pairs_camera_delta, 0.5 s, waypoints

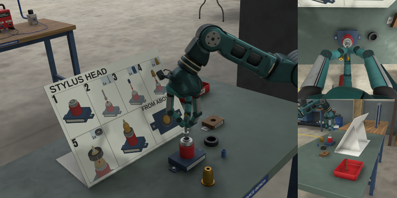R 103 64 900, 8 90 43, 97 -16 16, 2, tips 0 -9 152, 9 5 152, -8 5 152. Camera 1448, -8 -90 -43

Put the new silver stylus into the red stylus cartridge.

position x=+1 y=+16 z=+7 grip=-2 thumb thumb_x=+0 thumb_y=+12 thumb_z=-6 index index_x=-15 index_y=-9 index_z=-10 middle middle_x=+16 middle_y=-9 middle_z=-11
